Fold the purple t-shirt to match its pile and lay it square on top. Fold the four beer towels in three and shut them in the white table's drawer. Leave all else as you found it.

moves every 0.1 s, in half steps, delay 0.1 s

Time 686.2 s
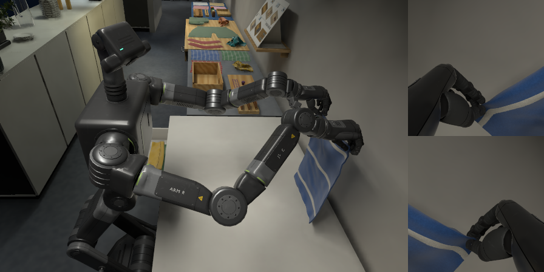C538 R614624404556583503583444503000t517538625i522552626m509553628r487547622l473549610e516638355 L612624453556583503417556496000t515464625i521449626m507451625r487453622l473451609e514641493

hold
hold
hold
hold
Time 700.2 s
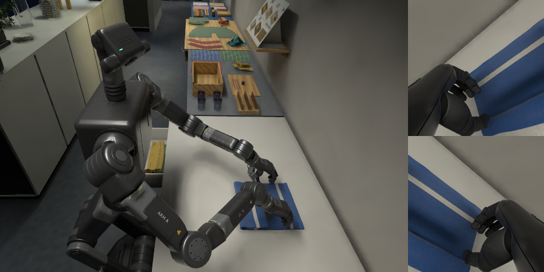C538 R580722405511599500599489505038t515520624i521573625m504574625r488573621l472576609e495676347 L578722455511599501401511496038t515480624i521427626m504427625r487426621l472424609e488681505

R543484502500500504500 L543486502500500504500
R543486502500500504500 L544486500500500504500
R545490503500500504500 L543490502500500504500
R543494502498500504500 L543492502498500504500
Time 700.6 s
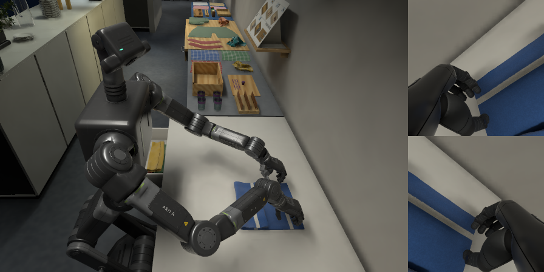C538 R590719406506600501600494505038t515520624i521573625m504574625r488573621l472576609e501671353 L587720455506600500400506496038t515480624i521427626m504427625r487426621l472424609e495676500

R537498501498500504500 L539498502498500504500
R530500501 L530500501
R523500502501500503500 L522502501501500503500
R515500500 L514500502
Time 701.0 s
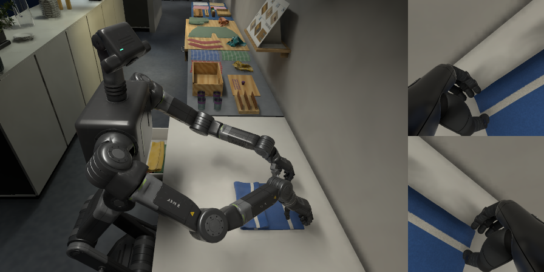C538 R598719406503600500600497505038t515520624i521573625m504574625r488573621l472576609e506667360 L596719455503600500400503496038t515480624i521427626m504427625r487426621l472424609e500670494

R506500501 L506498501
L502498501
hold
hold
